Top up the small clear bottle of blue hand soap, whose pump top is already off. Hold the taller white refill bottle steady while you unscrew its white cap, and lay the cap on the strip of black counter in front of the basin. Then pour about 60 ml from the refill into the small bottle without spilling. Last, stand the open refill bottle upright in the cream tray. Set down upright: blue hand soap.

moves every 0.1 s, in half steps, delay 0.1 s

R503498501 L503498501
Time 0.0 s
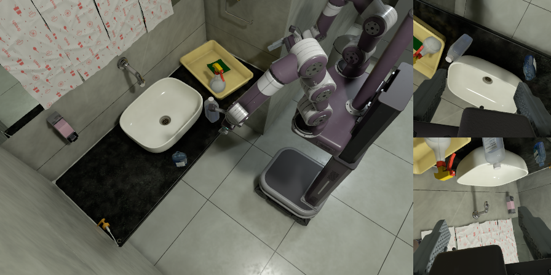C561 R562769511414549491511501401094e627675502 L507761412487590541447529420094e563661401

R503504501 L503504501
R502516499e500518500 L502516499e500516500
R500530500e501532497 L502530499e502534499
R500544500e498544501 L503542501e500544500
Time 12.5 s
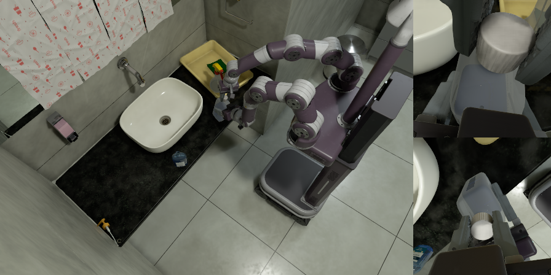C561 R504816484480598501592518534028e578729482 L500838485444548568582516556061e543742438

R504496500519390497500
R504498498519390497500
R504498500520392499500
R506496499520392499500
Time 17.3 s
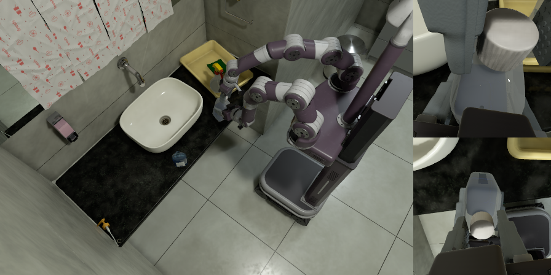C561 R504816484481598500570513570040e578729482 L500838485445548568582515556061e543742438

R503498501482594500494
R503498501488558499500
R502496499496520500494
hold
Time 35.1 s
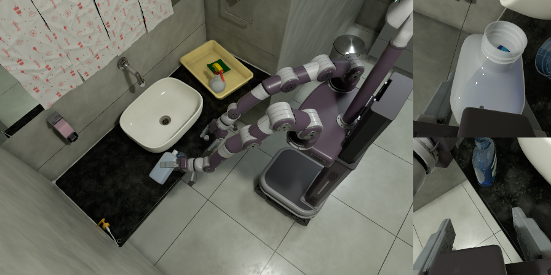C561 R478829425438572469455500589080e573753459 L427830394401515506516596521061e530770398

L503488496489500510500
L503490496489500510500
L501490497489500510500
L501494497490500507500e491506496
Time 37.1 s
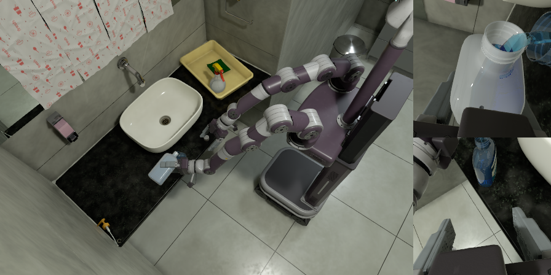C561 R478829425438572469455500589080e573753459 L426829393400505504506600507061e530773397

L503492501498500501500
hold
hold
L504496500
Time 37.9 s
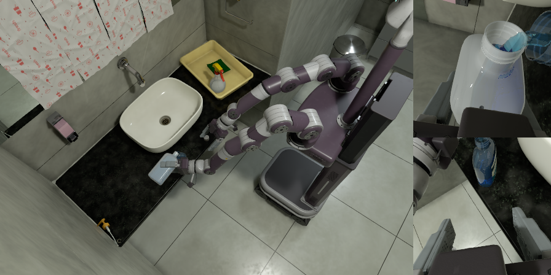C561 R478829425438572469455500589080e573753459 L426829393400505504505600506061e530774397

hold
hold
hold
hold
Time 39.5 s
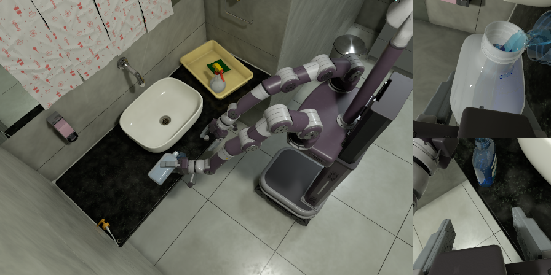C561 R478829425438572469455500589080e573753459 L426828393400504504504600505061e530774397

hold
hold
hold
L503494501498500501500
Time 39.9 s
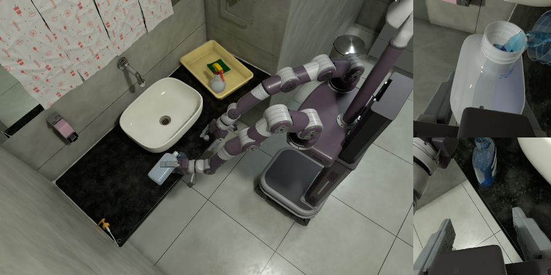C561 R478829425438572469455500589080e573753459 L426828393400504504504600505061e530774397

hold
L503492501499500503500
hold
hold
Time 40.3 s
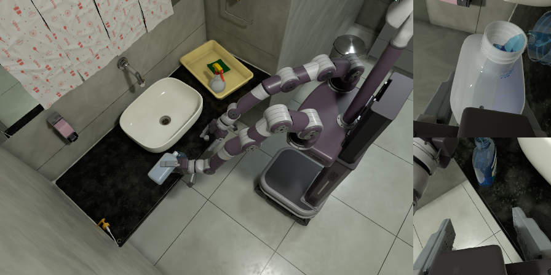C561 R478829425438572469455500589080e573753459 L426828393400503504504600505061e530774397

hold
hold
hold
L504494500498500501500
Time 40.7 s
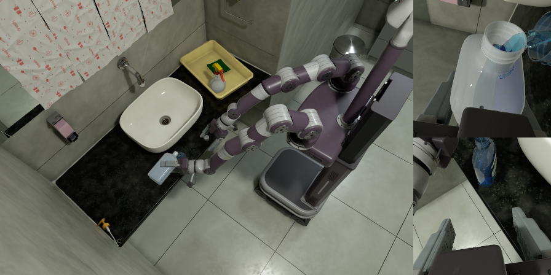C561 R478829425438572469455500589080e573753459 L426828393400503504504600505061e530774397

hold
hold
hold
L503500501504500498500
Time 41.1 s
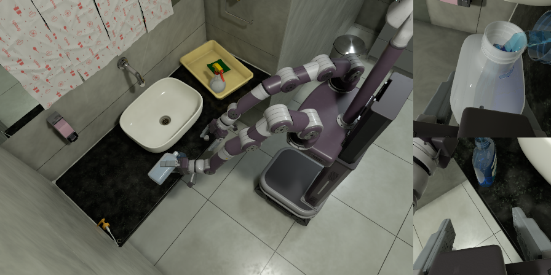C561 R478829425438572469455500589080e573753459 L426828393400503504504600504061e530774397

L503504501509500496500
L503508501512500492500
L503512501514500488500
L504512500514500488500
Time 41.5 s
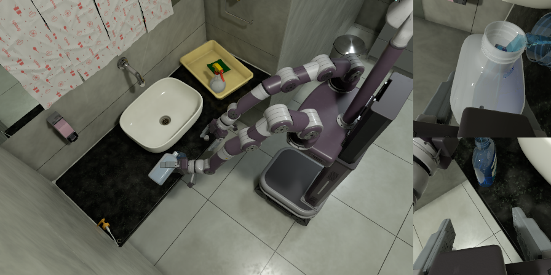C561 R478829425438572469455500589080e573753459 L426829393400507504507599509061e529773397

L504512500515500490500
L504508500512500492500
L505504502506500495500
L504498503504500498500
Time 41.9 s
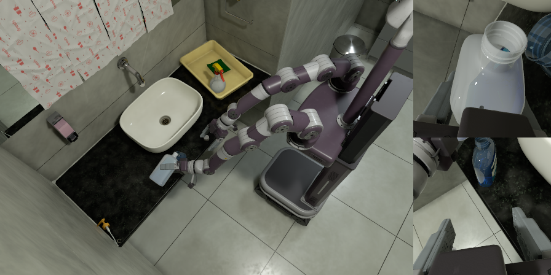C561 R478829425438572469455500589080e573753459 L426833393401515506516597520061e529772397

hold
L503496501
hold
hold
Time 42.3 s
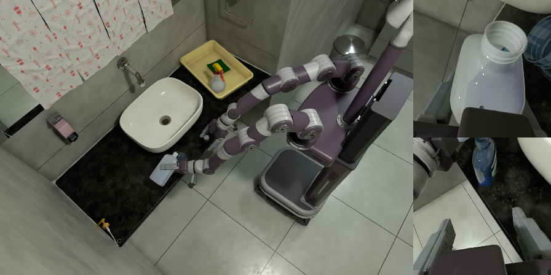C561 R478829425438572469455500589080e573753459 L426833393401516506517596522061e529772397

hold
hold
hold
hold
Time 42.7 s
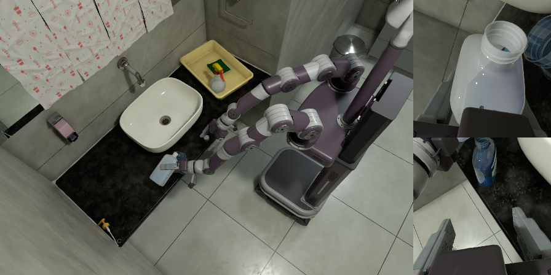C561 R478829425438572469455500589080e573753459 L426833393401516506517596522061e529772397

hold
hold
hold
R516488519500506500500 L512490496508500494500
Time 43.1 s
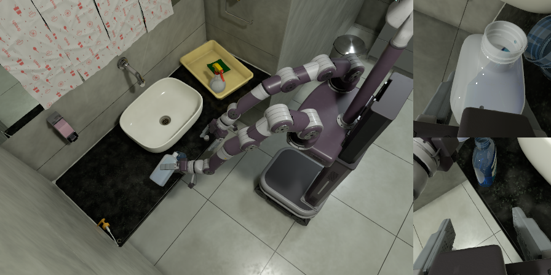C561 R478829425438572469455500589080e573753459 L426833393401516506517596522061e529772397

R530478538500512500500 L520486495518500487500
R550462560503518501500 L526480494527500482500
R564456580503522501500 L531480491531500478500
R573450591502526499500 L536480491533500477500
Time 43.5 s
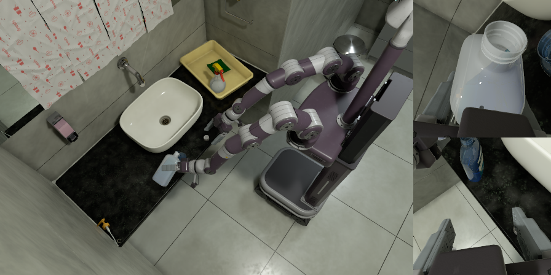C561 R485824434435572476464499593080e577744462 L430832392404526509527589536061e530765396

R577450596502528499500 L539482494533500477500
R577450596502528499500 L544482498532500475500
R577452596502528499500 L551484504532500475500
R575450597504528498500 L561486510533500477500
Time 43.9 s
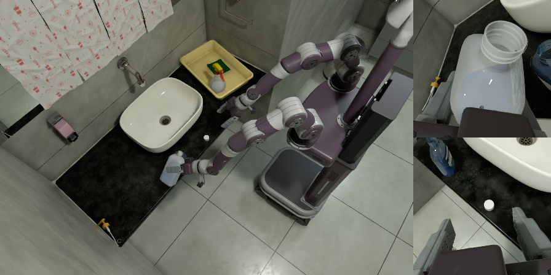C561 R500813453431572489483499599080e592729469 L439829391410541517543571556061e532752392

R577450596504526498500 L568488515535500476500
R577450596502526499500 L572488520533502477500
R577450596503528501500 L575488525531502478500
R575450597503528501500 L572488533529502479500
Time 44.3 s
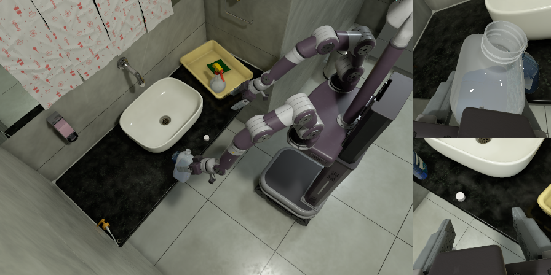C561 R516802473430571503502498600080e606715476 L453827395419551529554547570061e536740390

R574450595500526500500 L569488544526502480500
R574450595500526500500 L567486563521504483500
R576450594501528502500 L569484584520506486500
R577448596501528502500 L567482603516508487500
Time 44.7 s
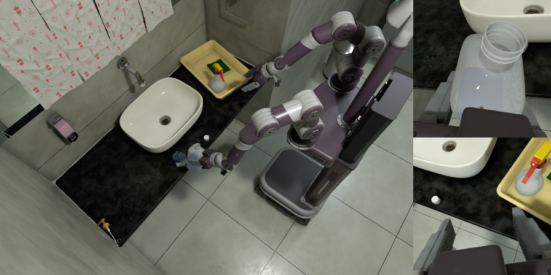C561 R531791493431570516520498598080e620703481 L468825406427556539560526576061e540731391

R575448597501526502500 L564480615513510491500
R574450595501526502500 L563478621512510492500
R575450592501526502500 L563478621512510492500
R576448594501526502500 L563478621513510491500
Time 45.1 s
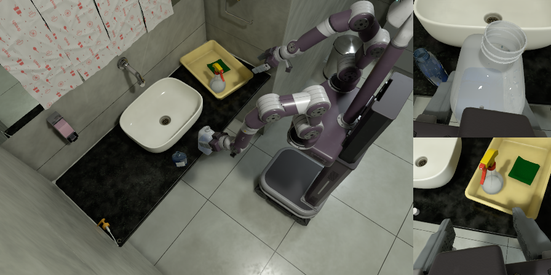C561 R547780512434569528538499592080e635695484 L481821429434558548566514574061e545724402

R573444593502526504500 L563480621513512491500
R569446588502524504500 L565480620512512492500
R563452580502522504500e531474487 L565480620510510493500
R552464563501516502500e520480490 L566484619506510495500
